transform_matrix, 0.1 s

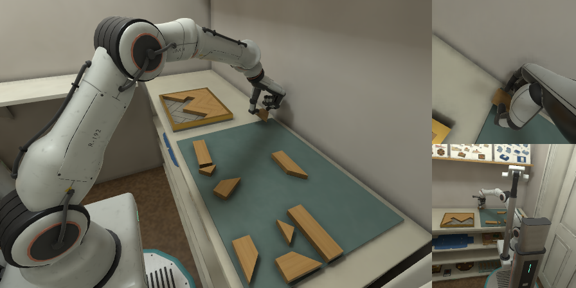R 775 335 892, 0 1 -100, 100 5 0, 22, tips 24 37 155, 24 96 156, 9 64 89, -14 60 80, -31 59 73. Base. Camera 272 -312 1326, 31 73 -61, 92 -39 0
matrix: -0.045 0.999 0.000 0.775 0.999 0.045 0.012 0.335 0.012 0.001 -1.000 0.892; gripper: 0.022; thumb: 0.024 0.037 0.155; index: 0.024 0.096 0.156; middle: 0.009 0.064 0.089; ring: -0.014 0.060 0.080; little: -0.031 0.059 0.073
base: 0.000 0.000 0.000

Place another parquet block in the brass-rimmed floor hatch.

matrix: -0.019 1.000 -0.001 0.768 1.000 0.019 0.011 0.341 0.011 0.000 -1.000 0.897; gripper: 0.007; thumb: 0.025 0.051 0.150; index: 0.026 0.083 0.151; ring: -0.015 0.062 0.079; little: -0.030 0.058 0.073
